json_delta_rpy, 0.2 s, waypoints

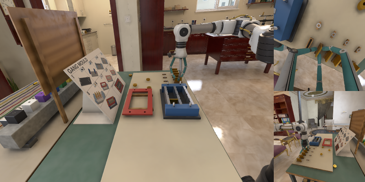R 253 -576 44, 0 0 -100, -21 -98 0, 20, tips 0 -16 199, 15 8 199, -14 8 200. Base. Camera 605 230 417, -8 -88 -47, -99 12 -6

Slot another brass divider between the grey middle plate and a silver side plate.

{"arm": {"position": {"x": 0.5, "y": -0.1, "z": -0.5}, "rotation": {"roll": 0.2, "pitch": -0.4, "yaw": 0.0}, "grip": 0.06, "thumb": {"thumb_x": 0.0, "thumb_y": 5.0, "thumb_z": 0.0}, "index": {"index_x": -4.0, "index_y": -2.0, "index_z": 0.0}, "middle": {"middle_x": 5.0, "middle_y": -3.0, "middle_z": 0.0}}}
